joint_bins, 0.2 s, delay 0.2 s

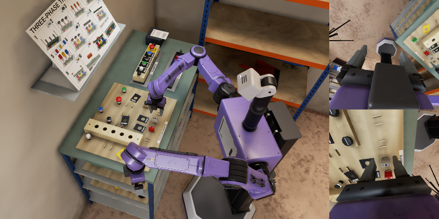R joints 107 80 78 124 -49 -113 20, 410 -321 81, -1 -1 -100, -87 49 0, 48. L joints 148 5 24 61 20 -111 55, 565 161 320, 0 0 -100, 0 -100 0, 94. Torso joints 726. Base. Camera 568 611 1397, -13 -58 -81, -98 18 3

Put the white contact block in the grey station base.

128 127 127 128 128 128 128 130 128 128 128 128 128 128 128 255 128 128 128 128
